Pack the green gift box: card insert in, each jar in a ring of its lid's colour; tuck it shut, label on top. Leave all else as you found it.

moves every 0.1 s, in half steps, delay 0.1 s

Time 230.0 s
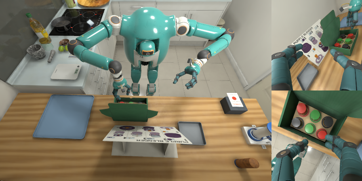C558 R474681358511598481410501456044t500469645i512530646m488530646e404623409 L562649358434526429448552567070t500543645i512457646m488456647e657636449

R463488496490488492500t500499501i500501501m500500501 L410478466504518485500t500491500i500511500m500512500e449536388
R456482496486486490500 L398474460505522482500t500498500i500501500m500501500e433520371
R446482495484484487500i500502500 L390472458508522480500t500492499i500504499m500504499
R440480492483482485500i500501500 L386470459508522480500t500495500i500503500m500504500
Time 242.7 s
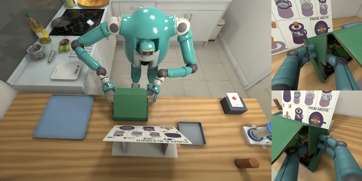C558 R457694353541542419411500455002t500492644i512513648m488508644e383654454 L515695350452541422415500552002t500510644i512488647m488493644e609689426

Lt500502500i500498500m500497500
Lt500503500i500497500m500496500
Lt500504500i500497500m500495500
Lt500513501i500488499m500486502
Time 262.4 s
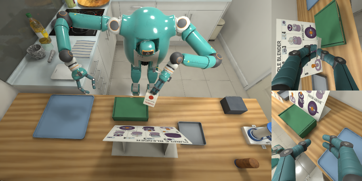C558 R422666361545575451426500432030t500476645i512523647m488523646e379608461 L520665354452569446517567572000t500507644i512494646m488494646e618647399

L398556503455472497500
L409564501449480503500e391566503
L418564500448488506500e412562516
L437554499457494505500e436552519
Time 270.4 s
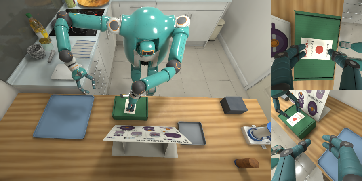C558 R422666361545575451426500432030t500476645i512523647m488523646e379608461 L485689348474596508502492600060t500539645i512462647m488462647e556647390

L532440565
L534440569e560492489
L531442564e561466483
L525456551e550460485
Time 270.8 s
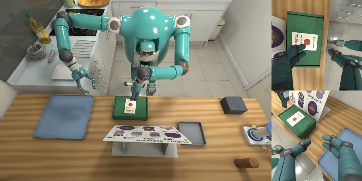C558 R422666361545575451426500432030t500476645i512523647m488523646e379608461 L492675361474596508502493600060t500539645i512462647m488462647e568648388

L517472537e534468489
L508484519e516480494
hold
hold
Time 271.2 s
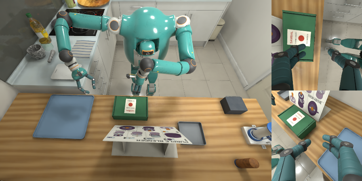C558 R422666361545575451426500432030t500476645i512523647m488523646e379608461 L495670368474596508502492600060t500539645i512462647m488462647e576641385

hold
hold
hold
hold
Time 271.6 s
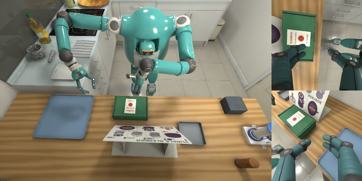C558 R422666361545575451426500432030t500476645i512523647m488523646e379608461 L495670368474596509502492600060t500539645i512462647m488462647e576641385

hold
hold
hold
hold
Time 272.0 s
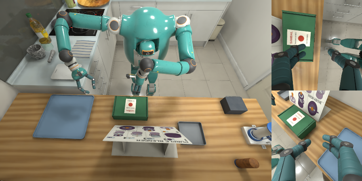C558 R422666361545575451426500432030t500476645i512523647m488523646e379608461 L495670368474596509502492600060t500539645i512462647m488462647e576641385

done
